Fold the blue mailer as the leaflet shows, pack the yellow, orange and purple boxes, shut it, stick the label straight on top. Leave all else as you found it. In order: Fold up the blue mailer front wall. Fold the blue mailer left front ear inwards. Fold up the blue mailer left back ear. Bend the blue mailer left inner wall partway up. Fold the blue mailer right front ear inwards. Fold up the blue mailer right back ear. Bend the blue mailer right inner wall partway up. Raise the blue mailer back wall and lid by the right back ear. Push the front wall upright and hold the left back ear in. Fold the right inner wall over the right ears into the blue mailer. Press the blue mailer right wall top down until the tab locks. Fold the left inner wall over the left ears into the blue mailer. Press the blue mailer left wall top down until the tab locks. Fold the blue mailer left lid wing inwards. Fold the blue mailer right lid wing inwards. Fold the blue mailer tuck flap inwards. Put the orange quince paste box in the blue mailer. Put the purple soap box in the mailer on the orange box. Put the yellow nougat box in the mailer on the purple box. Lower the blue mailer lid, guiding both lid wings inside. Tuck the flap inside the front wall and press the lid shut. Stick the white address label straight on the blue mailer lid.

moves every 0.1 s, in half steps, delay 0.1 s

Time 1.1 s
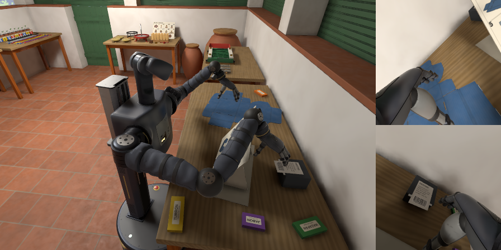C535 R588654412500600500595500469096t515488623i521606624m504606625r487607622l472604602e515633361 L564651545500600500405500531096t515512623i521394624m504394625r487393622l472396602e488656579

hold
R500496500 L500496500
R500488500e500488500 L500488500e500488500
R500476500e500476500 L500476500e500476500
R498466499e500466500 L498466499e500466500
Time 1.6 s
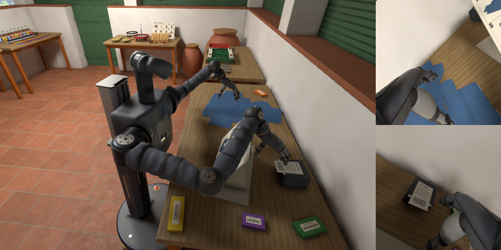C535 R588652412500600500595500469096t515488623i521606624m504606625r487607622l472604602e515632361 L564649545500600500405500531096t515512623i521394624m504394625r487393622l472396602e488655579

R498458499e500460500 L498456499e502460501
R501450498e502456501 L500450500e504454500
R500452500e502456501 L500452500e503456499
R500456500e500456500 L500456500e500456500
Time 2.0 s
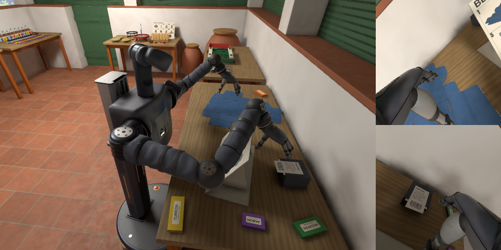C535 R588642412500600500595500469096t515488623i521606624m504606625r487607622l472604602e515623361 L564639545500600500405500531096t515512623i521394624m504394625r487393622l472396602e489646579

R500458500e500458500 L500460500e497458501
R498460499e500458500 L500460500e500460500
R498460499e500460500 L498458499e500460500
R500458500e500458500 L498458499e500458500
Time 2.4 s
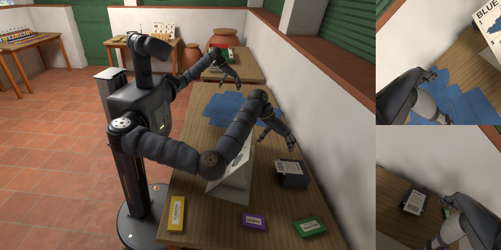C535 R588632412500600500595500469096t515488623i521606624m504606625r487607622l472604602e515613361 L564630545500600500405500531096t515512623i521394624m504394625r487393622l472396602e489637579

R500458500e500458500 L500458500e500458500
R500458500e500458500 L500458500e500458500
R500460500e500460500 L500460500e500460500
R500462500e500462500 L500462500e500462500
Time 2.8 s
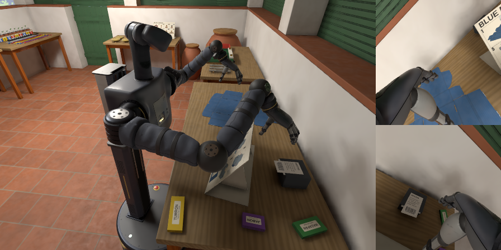C535 R588623412500600500595500469096t515488623i521606624m504606625r487607622l472604602e515604361 L564620545500600500405500531096t515512623i521394624m504394625r487393622l472396602e489627579

R500464500e500464500 L500464500e498464499
R500458500e500460500 L498458499e500460500
R498460499e500460500 L498460499e500460500
R498462499e498462499 L500462500e500462500
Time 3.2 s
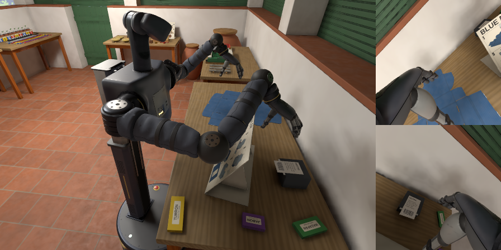C535 R588614412500600500595500469096t515488623i521606624m504606625r487607622l472604602e515595361 L564611545500600500405500531096t515512623i521394624m504394625r487393622l472396602e489618579

R500468500e498464499 L500466500e498464499
R500474500e499468497 L500474500e494470499
R500486500 L500488500e494482499
hold
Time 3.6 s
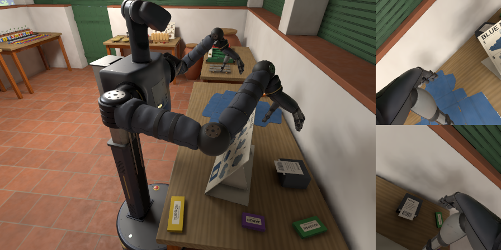C535 R588608412500600500595500469096t515488623i521606624m504606625r487607622l472604602e515587361 L564605545500600500405500531096t515512623i521394624m504394625r487393622l472396602e488611579

hold
hold
hold
R498498499
B500500501
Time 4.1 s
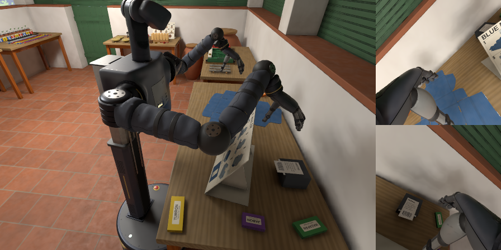C535 R588608412500600500595500469096t515488623i521606624m504606625r487607622l472604602e515587361 L564605545500600500405500531096t515512623i521394624m504394625r487393622l472396602e488610579

B500500505
B500500512
B500500519
B500500525
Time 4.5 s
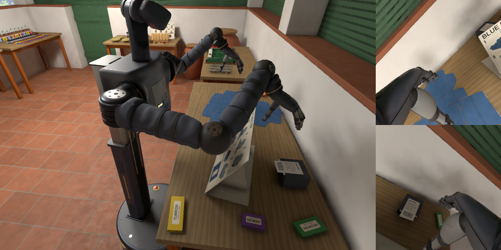C535 R588608414500600500596500471096t515488623i521606624m504606625r487607622l472604602e517587362 L562605547500600500404500529096t515512623i521394624m504394625r487393622l472396602e486610580

B500500530
R501500503 L497498501 B500500535
B500500540
L499500502 B500500546
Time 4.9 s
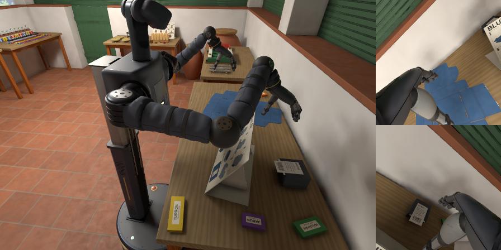C535 R591608428500600500598500479096t515488623i521606624m504606625r487607622l472604602e525587369 L553605558500600500402500521096t515512623i521394624m504394625r487393622l472396602e474610583

L499500502 B500500551
B500500555
B500500560
B500500564
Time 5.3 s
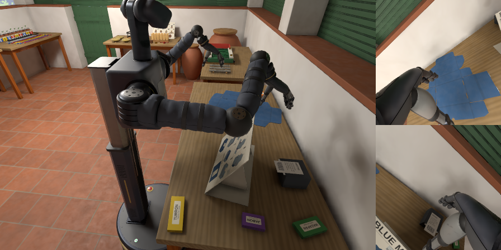C535 R594608452500600500600500495096t515488623i521606624m504606625r487607622l472604602e537587383 L536605574500600500400500505096t515512623i521394624m504394625r487393622l472396602e454610587

B500500568
R499498502 L497500501 B500500571
B500500574
B500500576
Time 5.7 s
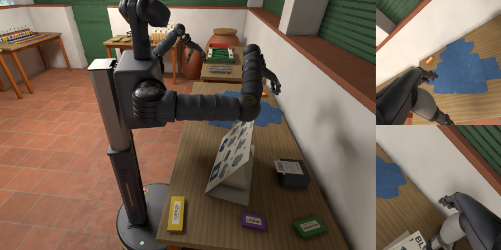C535 R591608484500600500599500516096t515488623i521606624m504606625r487607622l472604602e550586405 L508605591500600500401500484096t515512623i521394624m504394625r487393622l472396602e426610586

B500500578
B500500581
B500500582
B500500583
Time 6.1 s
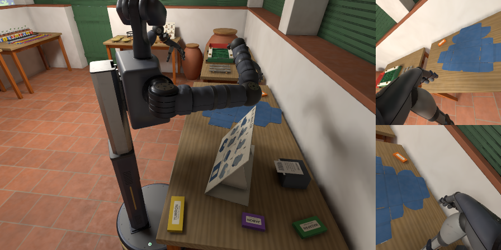C535 R579608519500600500592500539096t515488623i521606624m504606625r487607622l472604602e558586433 L473605603500600500408500461096t515512623i521394624m504394625r487393622l472396602e394610579

B500500583
B500500584
B500500583
B500500582
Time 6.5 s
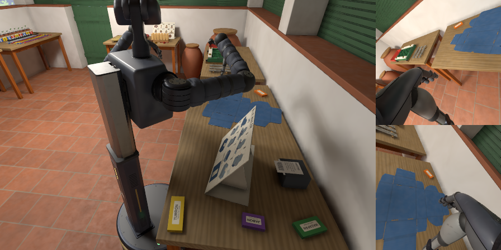C535 R558608552500600500579500561096t515488623i521606624m504606625r487607622l472604602e560586463 L434605607500600500421500439096t515512623i521394624m504394625r487393622l472396602e364610563

B500500581
B500500579
B500500577
B500500574
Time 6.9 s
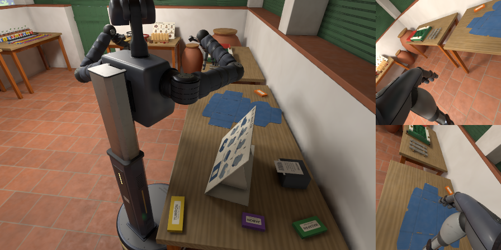C535 R530608578500600500561500579096t515488623i521606624m504606625r487607622l472604602e554586493 L396605600500600500439500421096t515512623i521394624m504394625r487393622l472396602e339610540

B500500571
B500500568
B500500564
B500500560
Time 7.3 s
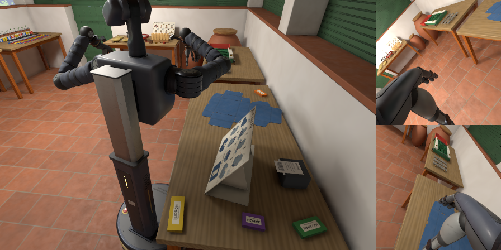C535 R500608595500600500542500591096t515488623i521606624m504606625r487607622l472604602e542586517 L365605586500600500458500409096t515512623i521394624m504394625r487393622l472396602e323610515

B500500555
B500500551
R503500499 L502498501 B500500546
B500500541
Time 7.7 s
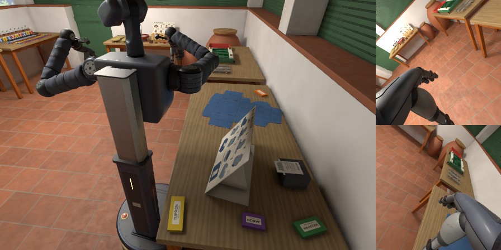C535 R474607603500600500526500597096t515488623i521606624m504606625r487607622l472604602e530586534 L343605571500600500474500403096t515512623i521394624m504394625r487393622l472396602e314610494

R503500499 B500500535
L503500499 B500500529
R503500499 B500500524
B500500518
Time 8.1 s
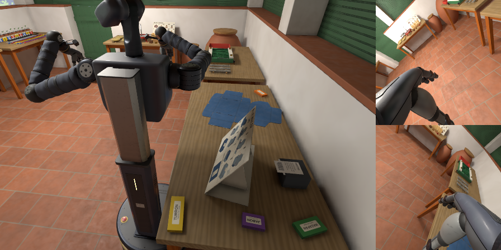C535 R458608606500600500514500599096t515488623i521606624m504606625r487607622l472604602e520586543 L330605559500600500485500401096t515512623i521394624m504394625r487393622l472396602e310610479

R503500499 L503498502 B500500512
B500500506
L502500501 B502500501
B506500499
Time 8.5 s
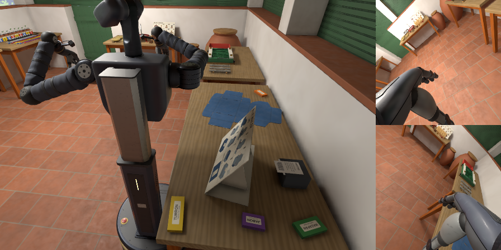C535 R451608606500600500510500599096t515488623i521606624m504606625r487607622l472604602e517587546 L326605555500600500489500401096t515512623i521394624m504394625r487393622l472396602e309610474

R502500501 B512500499
B519500500
B526500500
B531500500
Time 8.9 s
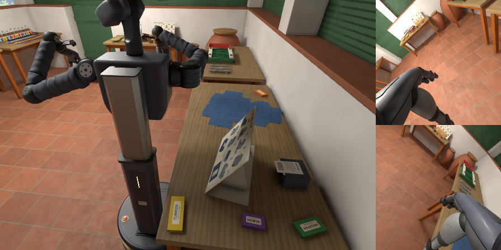C535 R452607611500600500511500599096t515488623i521606624m504606625r487607622l472604602e518587551 L327605559500600501489501401096t515512623i521394624m504394625r487393622l472396602e310610479

B536500500
B542500500
B547500500
B551500500
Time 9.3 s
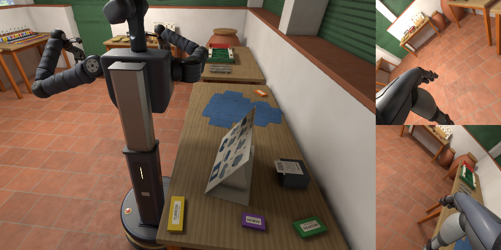C535 R454607627500600500511500599096t515488623i521606624m504606625r487607622l472604602e519587567 L329605576500600500489500401096t515512623i521394624m504394625r487393622l472396602e311610495

B556500500
B560500501
B563500501
B565500500
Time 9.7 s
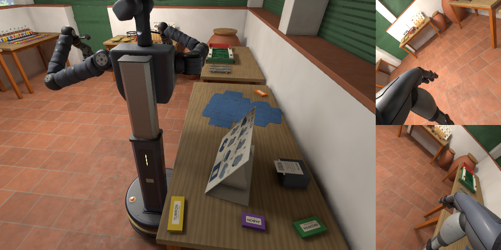C535 R456607651500600500510500599096t515488623i521606624m504606625r487607622l472604602e522587592 L331605600500600500489500401096t515512623i521394624m504394625r487393622l472396602e314610520

B567500500
B569500500
B571500500
B571500500
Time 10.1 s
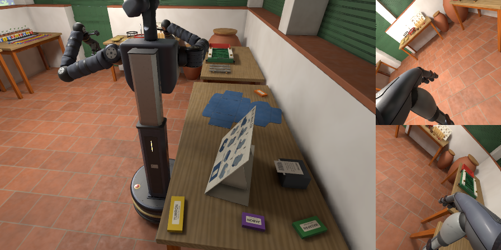C535 R459607681500600500510500599096t515488623i521606624m504606625r487607622l472604602e525587621 L334605630500600500489500401096t515512623i521394624m504394625r487393622l472396602e317610549

B571500501
B571500501
B570500500
B568500500
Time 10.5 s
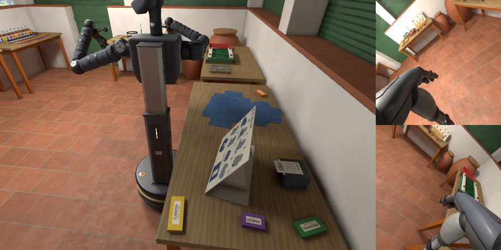C535 R463607713500600500510500599096t515488623i521606624m504606625r487607622l472604602e528587653 L337605662500600500490500401096t515512623i521394624m504394625r487393622l472396602e320610581

B566500500
B563500501
B560500501
B557500500
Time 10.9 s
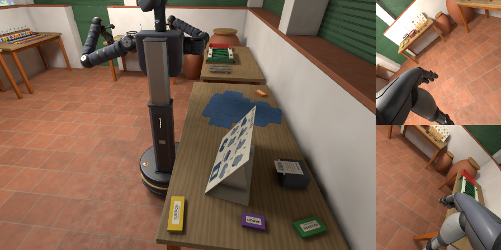C535 R466608743500600500510500599096t515488623i521606624m504606625r487607622l472604602e531587683 L340605692500600500490500401096t515512623i521394624m504394625r487393622l472396602e323610610

B552500500
B547500500
B543500500
B538500500
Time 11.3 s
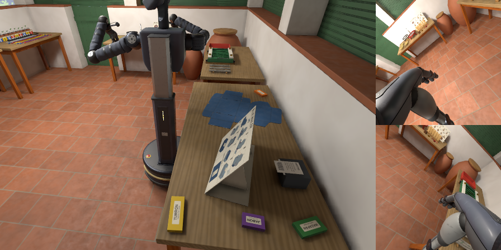C535 R468608767500600500510500599096t515488623i521606624m504606625r487607622l472604602e533587706 L343605715500600500490500401096t515512623i521394624m504394625r487393622l472396602e326610634

B532500500
B526500500
B521500500
B515500500
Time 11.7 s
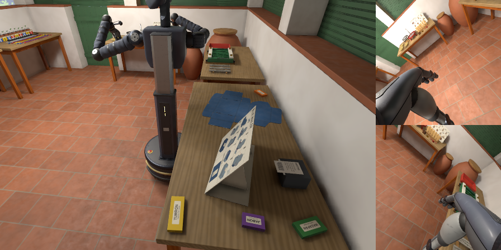C535 R469608782500600500510500599096t515488623i521606624m504606625r487607622l472604602e535587721 L344605730500600500490500401096t515512623i521394624m504394625r487393622l472396602e327610648

B508500500
hold
B500500496
B499500490
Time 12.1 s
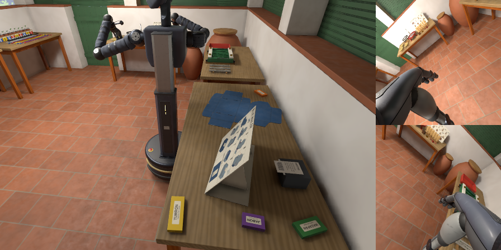C535 R470608786500600500510500599096t515488623i521606624m504606625r487607622l472604602e535587725 L345605734500600500490500401096t515512623i521394624m504394625r487393622l472396602e328610653

B500500483
B500500477
R505502503 L502500504 B500500471
L503498502 B500500466
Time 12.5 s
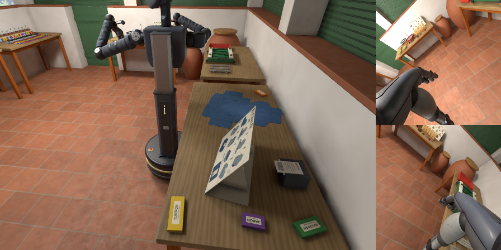C535 R477607785500600500515500599096t515488623i521606624m504606625r487607622l472604602e539586722 L349605739500600500485500401096t515512623i521394624m504394625r487393622l472396602e329610659

B500500461
B500500457
B500500452
B500500447
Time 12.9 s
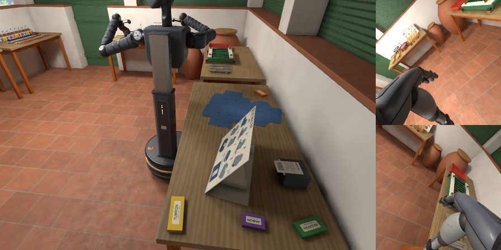C535 R495607781500600500526500596096t515488623i521606624m504606625r487607622l472604602e550587711 L363605751500600500474500404096t515512623i521394624m504394625r487393622l472396602e333610674

R503500499 L502500501 B500500442
B500500437
B500500434
B500500431
